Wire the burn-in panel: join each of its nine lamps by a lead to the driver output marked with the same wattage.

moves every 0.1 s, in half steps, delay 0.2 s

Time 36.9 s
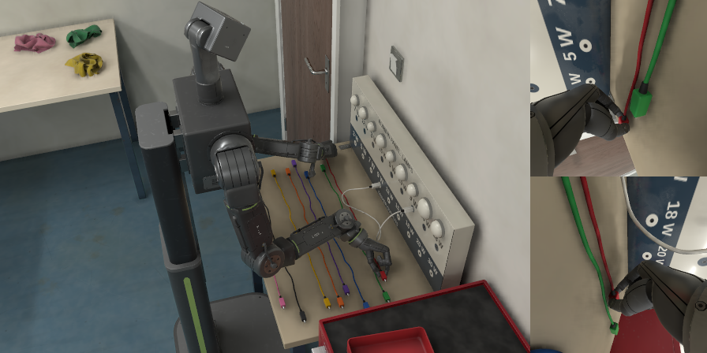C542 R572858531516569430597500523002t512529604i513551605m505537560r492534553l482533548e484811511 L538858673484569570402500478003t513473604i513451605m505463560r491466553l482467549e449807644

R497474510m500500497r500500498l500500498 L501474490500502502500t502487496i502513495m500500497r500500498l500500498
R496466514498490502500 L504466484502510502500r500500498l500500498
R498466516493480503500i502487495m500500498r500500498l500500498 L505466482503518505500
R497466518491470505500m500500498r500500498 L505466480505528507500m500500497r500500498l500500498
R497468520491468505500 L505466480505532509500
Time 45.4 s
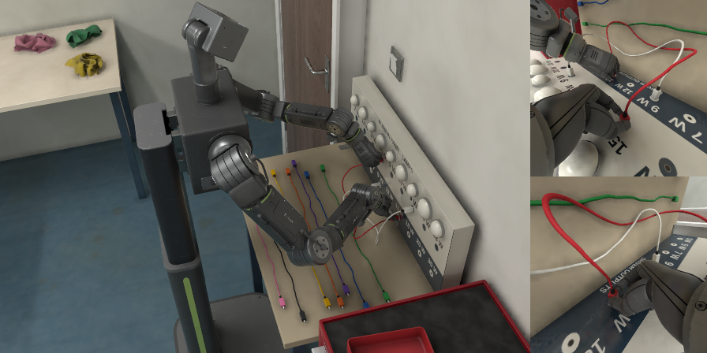C542 R585847579577563490477542588002t514530604i515552606m506538552r491536547l482535542e516798505 L576818617563563546478458588003t517471604i515449606m506462553r492464547l481464543e485790657

R476480501t501498500i500502500 L478482487t500501500i500498500
R465472503t500493500i499506500m500499504r500499503l500499503 L469472479t498506500i499494500m500501504r500501503l500501503
R457466504m500498506 L465466475t497506500
R459468506t499495501i499502500m500499507r500499505l500498505 L465466477t497504500m500501506r500502506
R465472505t499498500m500500505l500500503 L473472480m500500504r500501504l501501504
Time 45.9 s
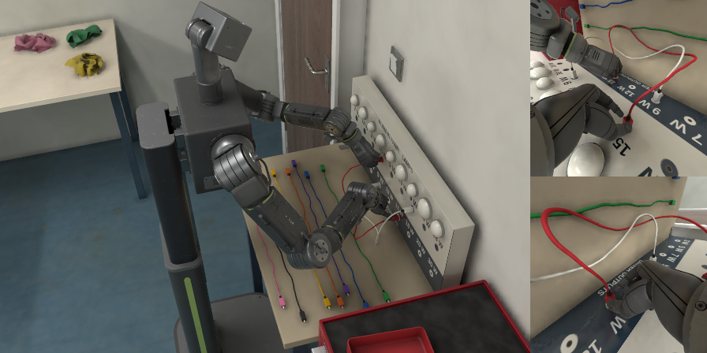C542 R582845579577563490477542588008t514526604i514555606m506537553r492536547l482535543e514799503 L573816615563563546477458588008t516475604i513446606m506463554r492464547l481465543e484790658

R479482503i499499500m500501504l500500502 L482482487t499500500m500499503r500500502l501501503
Rr500500502l501500501 Lm500500502r500500502
Rl501500501 Lm500500502l500500501
Rr500500502l500500501 Ll500500501
Rl500500501 Lm500500502r500500502
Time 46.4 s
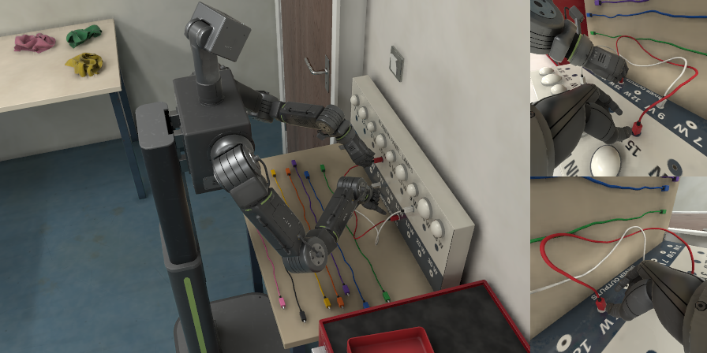C542 R576840580577563490477542588014t513521604i513558606m506537562r492534553l482534548e512800501 L568811611563563546477458588014t513479604i513442606m506463560r492466553l482466548e483790658

R496498499500502500500t500502500i500498499r500499502l500499502 L496498499t499498500i500502499l500501501
R486492498502506498500t500503500i500495499r500499501l501499501 L488498498498496498500t500496499i501507498r500500501
R471484494504514499500t500501500i500499500 L476496497495488493500t500499500i500501500
R451474491507522497500t500502500i500497500e454524497 L464498501492480489500t500497500i500503500
R435464487509532495500t500499500i500502500 L452502507488470484500t501493498i501507498m500500498r500500498l501500498
R423456485509538493500 L451510515488464482500t500501500i500499500m499500500r499500500l501500500
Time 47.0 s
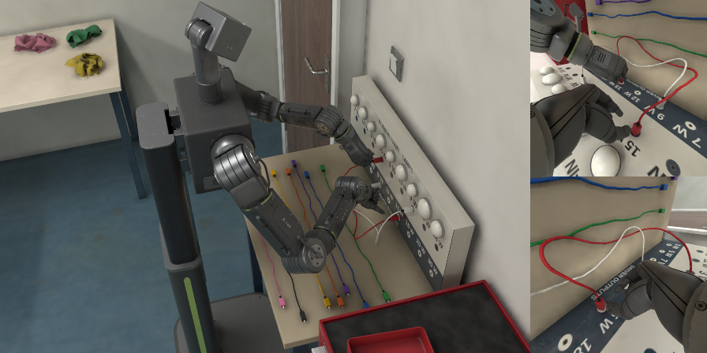C542 R574839580577563488480541589010t513523604i513555605m506537562r492534555l482533550e511800501 L567811611562563547475459588009t513477604i513446605m506464562r492466556l482467550e482791658

R420454480511544492500t500499500i500502500 L456518524488460484500
R430456470514546490500 L463526533490458486500m500500501r500500501l500500501
R445462458516546490500 L468532540492458489500
R466470443516544490500 L469536544494456489500
R486480427514544490500 L471538546495456491500
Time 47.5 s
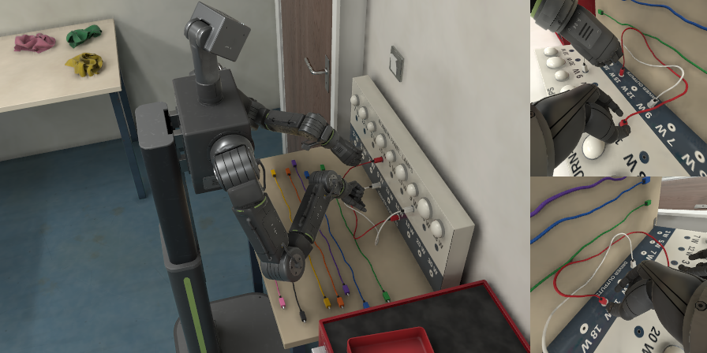C542 R559831575574561472507534594012t513522604i513556605m506537562r492534555l482533550e496807500 L557813615556560557449471581010t513477604i513445605m505464562r491466555l482467550e470797657

R506488416514544490500 L471538548495456491500
R519494408511546492500 L471538548493456491500
R526496403511546492500 L471538548493456491500
R530498401511546494500 L471540548493456491500
R530500401511546494500 L472540551494456489500
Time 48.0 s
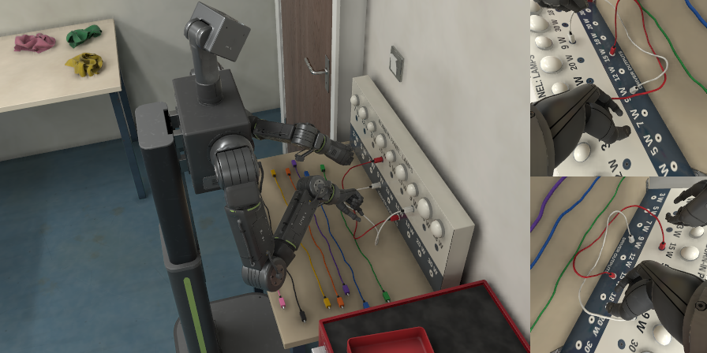C542 R557826560566561456539522589012t513522604i513556605m506537562r492534555l482532550e484808495 L551822626540560569424479562011t513477604i513444605m505464562r492466555l482467550e459802654

R530506403511546494500e468502497 L472540551492456489500e455520465
R529514409509546493500e461508517 L472540551492456489500e452524453
R529524413509546495500e466510525 L471538550492456489500e450526440
R526536417509546495500e476508523 L471540550492458489500e455522437
R528546419511546495500 L471540550492458487500e464518444
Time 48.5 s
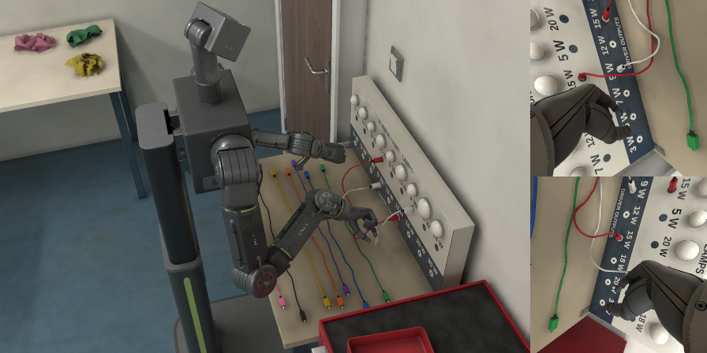C542 R563827538551563442567513573012t513522604i513556605m506537562r492534555l482533550e478808492 L544830637521563575407489535011t513477604i513444605m505464562r492466555l482467550e449806648

R528554421511546494500 L473542547492458487500
R527560427511546494500 L478544541492458487500
R521564438511544492500 L483546536492460489500
R517566454511540494500 L486550528491462491500
R511560469509532493500e513504524 L489544519493468491500
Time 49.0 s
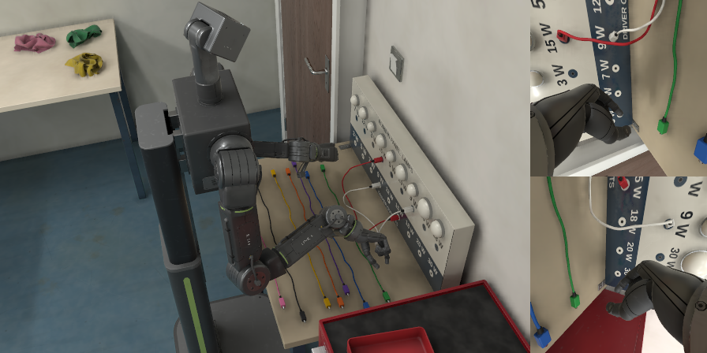C542 R569837521532567432588505547012t513522604i513556605m506537562r492534555l482533550e474810496 L538840647503566575400499505011t513477604i513444605m505464562r492466555l482467550e442809637

R506550485507524495500e516502516 L495536509495474493500
R503530494503514496500 L497522504
R500514498
R498502500500502500500
hold
